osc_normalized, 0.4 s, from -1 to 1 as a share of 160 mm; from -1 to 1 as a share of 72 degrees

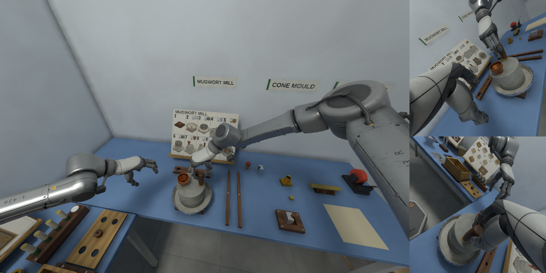R 534 99 207, 0 -1 -100, -30 95 -1, 19, tips 16 32 134, 26 68 135, 7 66 134, -11 46 60. L 481 337 211, 20 -16 -97, -76 60 -25, 76, tips 11 -5 134, 26 -97 135, 7 -96 136, -11 -44 71. Base. Camera 142 16 716, 80 13 -59, 16 -99 0

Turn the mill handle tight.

[-0.005, 0.005, -0.005, 0.002, 0.000, -0.637, 0.92, 0.006, 0.029, -0.007, -0.002, -0.006, -0.001, -0.005, -0.013, -0.001, 0.000, 0.000, 0.000, 0.000, 0.000, 0.000, 0.000, 0.000, 0.000, -0.46, 0.000, 0.000, 0.000, 0.000, 0.000, 0.000, 0.000, 0.000, 0.000, 0.000, 0.000, 0.000, 0.000, 0.000, 0.000]
